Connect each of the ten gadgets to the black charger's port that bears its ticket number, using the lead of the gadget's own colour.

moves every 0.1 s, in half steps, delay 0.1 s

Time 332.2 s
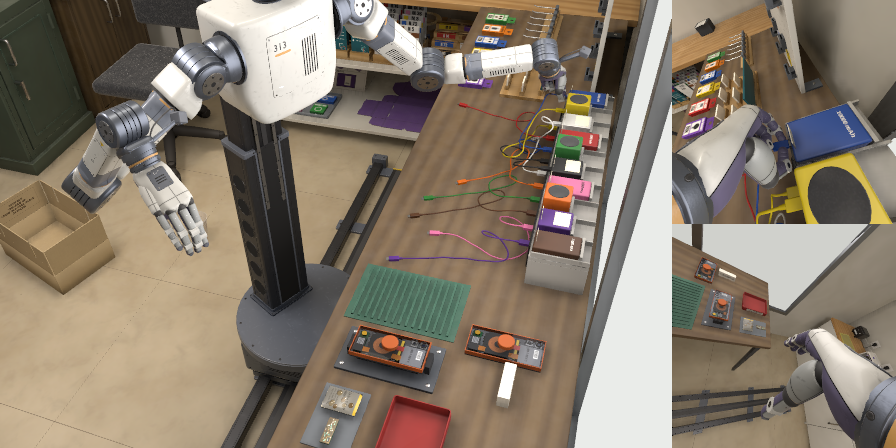C541 R418718494500600500566500425096t515488623i521606624m504606625r487607622l472604602e358729546 L657787696529595484476491403000t515464605i518442609m507455563r490457556l478458551e555752688

L507500491504496498500
L507500489506494497500
L509500489
L511500491506498497500
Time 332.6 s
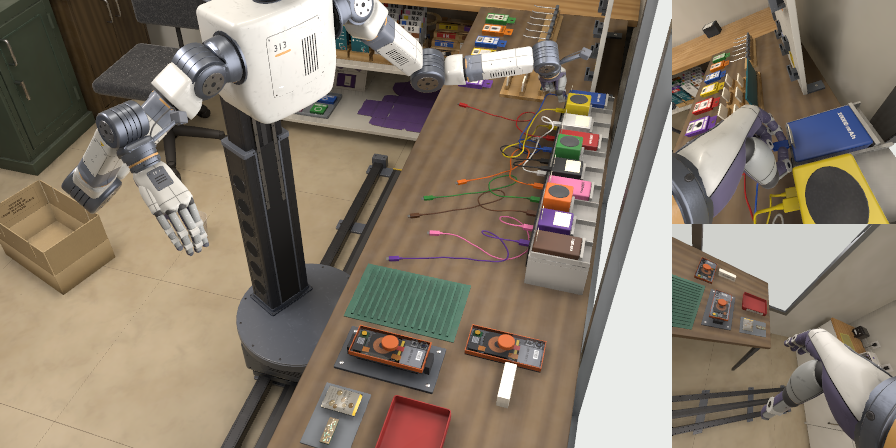C541 R418718494500600500566500425096t515488623i521606624m504606625r487607622l472604602e358729546 L657787695530595488479495402000t515464605i518442609m507455563r490457556l478458551e555752688

L511500491506500497500
L513500491498500500500
L515500491490502503500
L515500491494502501500
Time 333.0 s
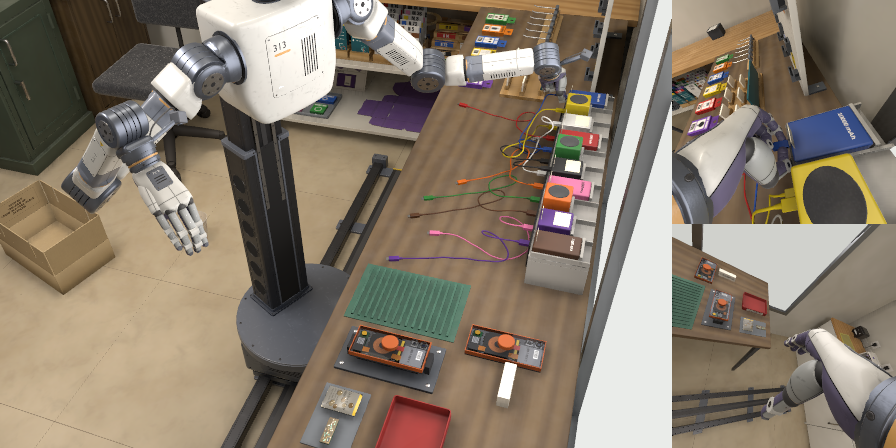C541 R418718494500600500566500425096t515488623i521606624m504606625r487607622l472604602e358729546 L657787695530595489480495402000t514464605i518442609m507455563r490457556l478458551e555752687

L515500489502502498500t506478486i506524482
hold
hold
hold
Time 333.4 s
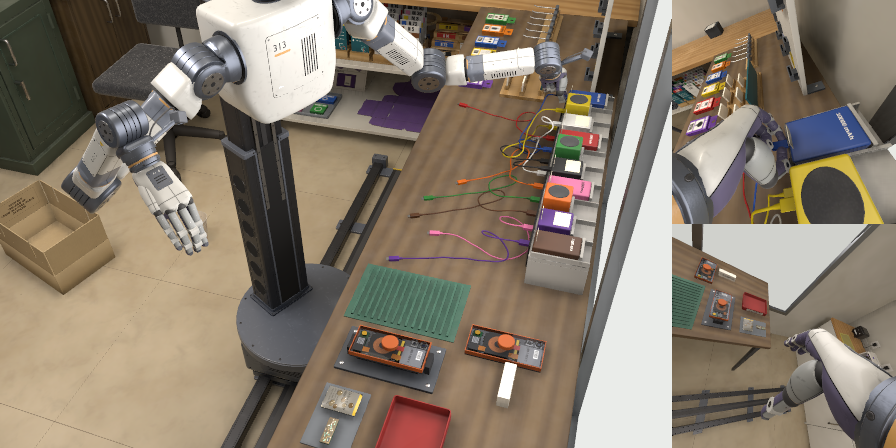C541 R418718494500600500566500425096t515488623i521606624m504606625r487607622l472604602e358729546 L657788695530595489480495402000t513463605i518441609m507455563r490457556l478458551e556752687

hold
hold
L502498496t504489494i503514492
L498498496t499500500i500501500
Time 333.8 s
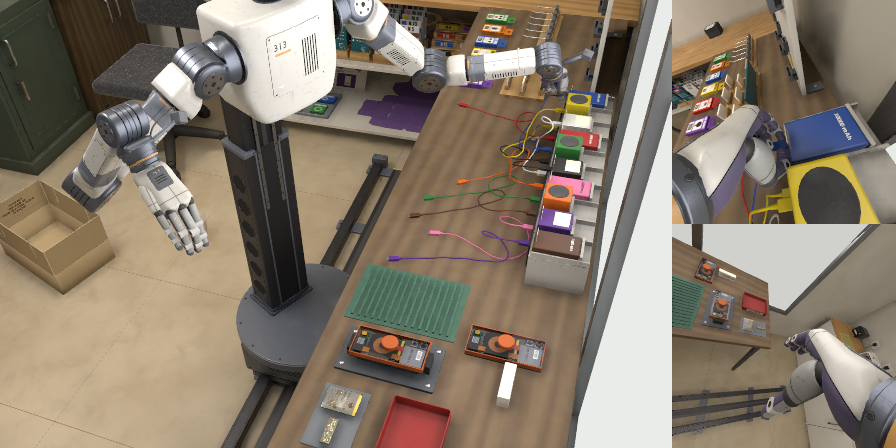C541 R418718494500600500566500425096t515488623i521606624m504606625r487607622l472604602e358729546 L658788695531595489479495402000t513463605i518441609m507455563r490457556l478458551e556752686

L498500496500500500500t500502500i500498500e497500508
Lt500504500i500496500
L500500498t501508501i499493499m500501503r500501502l500501501
L500498500t502507501i499493498m500501507r501503503l501502505
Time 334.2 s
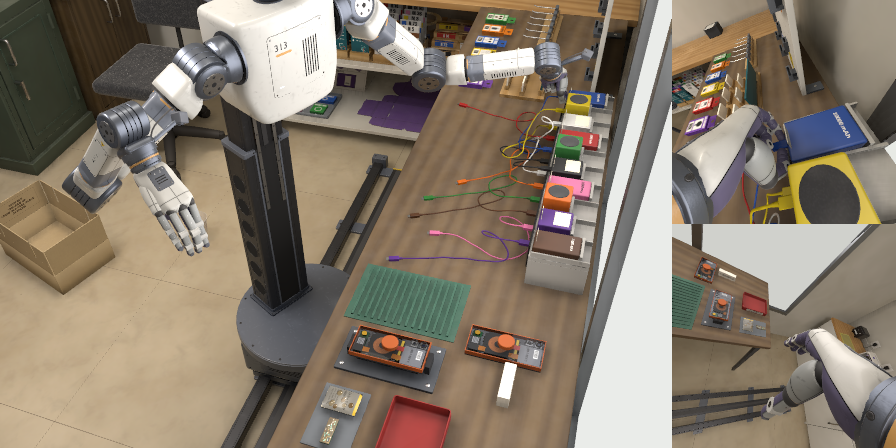C541 R419718494500600500566500425096t515488623i521606624m504606625r487607622l472604602e357729546 L658787694531594489479495402004t513466605i518438610m507455563r490457556l478458551e555752688

L496488502t503504501i499496498m500502507r500502506l501501503
L490478503500502500500t503501500i500500499m499500506r500501504l501502506
L482474506500508500500m499500505
L477476510500518500500i500502500r500500502
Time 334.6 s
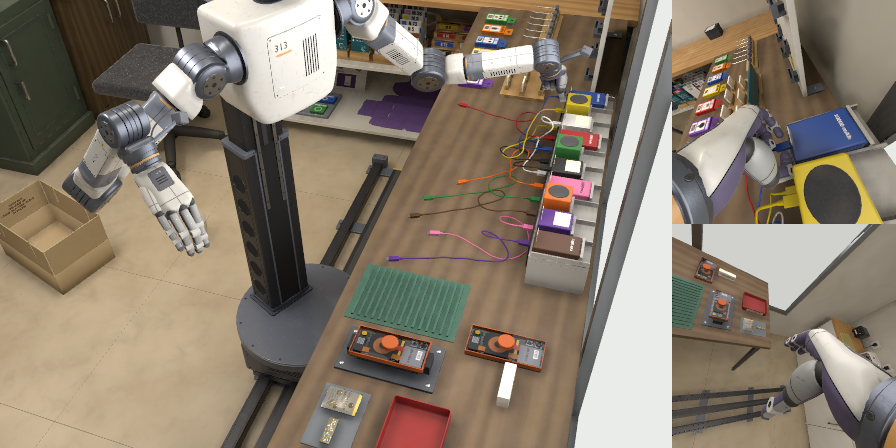C541 R419718494500600500566500425096t515488623i521606624m504606625r487607622l472604602e358729546 L656784695531594488478495403011t516472606i517433608m506457571r490460561l478460556e555752688

L465474515500532500500t501500500r500500502l500500502
L454472519500546500500m500499501r500500502
L442470522500562500500r500500502
L434470522500576500500r500500502l501500501
